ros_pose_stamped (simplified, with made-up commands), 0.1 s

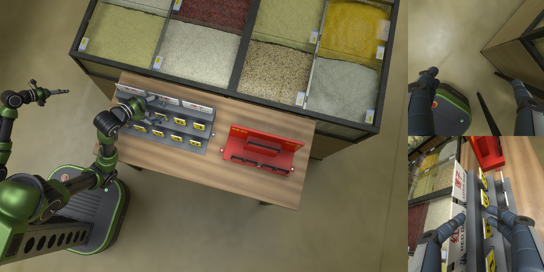R 519 -473 979, 29 -63 -72, -94 -4 -34, 37, tips 0 -27 146, 12 27 147, -12 27 147. L 530 159 660, 28 -1 -96, 59 -78 18, 126, tips 0 75 145, 12 -74 147, -12 -74 147. Base. Camera 191 -761 2210, 22 8 -97, 27 -96 -1
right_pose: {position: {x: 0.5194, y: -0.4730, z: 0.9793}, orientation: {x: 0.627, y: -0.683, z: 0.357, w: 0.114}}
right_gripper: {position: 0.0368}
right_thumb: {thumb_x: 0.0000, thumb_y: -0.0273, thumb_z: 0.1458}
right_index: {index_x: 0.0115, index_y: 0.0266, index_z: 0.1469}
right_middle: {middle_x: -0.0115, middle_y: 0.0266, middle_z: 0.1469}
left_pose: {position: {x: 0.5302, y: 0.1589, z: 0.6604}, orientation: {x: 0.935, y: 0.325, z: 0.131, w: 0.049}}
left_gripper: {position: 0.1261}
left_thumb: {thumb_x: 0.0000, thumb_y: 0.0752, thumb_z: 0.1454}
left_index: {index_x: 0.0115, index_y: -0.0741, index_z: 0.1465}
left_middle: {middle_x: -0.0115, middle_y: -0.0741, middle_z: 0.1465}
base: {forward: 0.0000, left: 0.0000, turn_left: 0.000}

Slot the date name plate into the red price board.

right_pose: {position: {x: 0.5493, y: -0.4457, z: 0.9915}, orientation: {x: 0.632, y: -0.673, z: 0.325, w: 0.204}}
right_gripper: {position: 0.0150}
right_thumb: {thumb_x: 0.0000, thumb_y: -0.0153, thumb_z: 0.1458}
right_index: {index_x: 0.0115, index_y: 0.0146, index_z: 0.1469}
right_middle: {middle_x: -0.0115, middle_y: 0.0146, middle_z: 0.1469}
left_pose: {position: {x: 0.5302, y: 0.1589, z: 0.6603}, orientation: {x: 0.935, y: 0.325, z: 0.131, w: 0.049}}
